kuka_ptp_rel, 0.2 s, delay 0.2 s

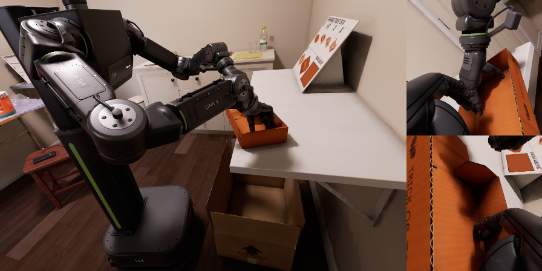R joints 53 41 -65 95 52 -52 -8, 581 -133 831, 24 -15 -96, 58 81 2, 81, tips 13 -12 102, 20 91 104, 5 90 105, -8 34 55, -18 32 50. L joints 42 27 -48 105 56 -59 -7, 518 -8 902, 16 -23 -96, -48 83 -28, 59, tips 13 -2 105, 20 -74 105, 5 -74 105, -8 -34 56, -17 -33 50. Torso joints 691. Base. Camera 462 -683 1169, -11 85 -52, 99 5 -13

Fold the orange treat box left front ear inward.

R: PTP_REL {A1 0.02, A2 -0.04, A3 -0.01, A4 -0.12, A5 0.07, A6 0.03, A7 -0.08}
R: GRIP(75.0)
L: PTP_REL {A1 -3.57, A2 4.29, A3 0.08, A4 4.47, A5 0.22, A6 0.80, A7 -0.60}
L: GRIP(31.6)
L: SET_thumb({thumb_x 0.6, thumb_y -9.5, thumb_z -0.4})
L: SET_index({index_x -0.5, index_y 3.8, index_z 0.0})
L: SET_middle({middle_x 0.0, middle_y 3.3, middle_z -0.5})
L: SET_ring({ring_x 0.1, ring_y 0.0, ring_z -1.7})
L: SET_little({little_x 0.7, little_y 0.0, little_z -1.0})
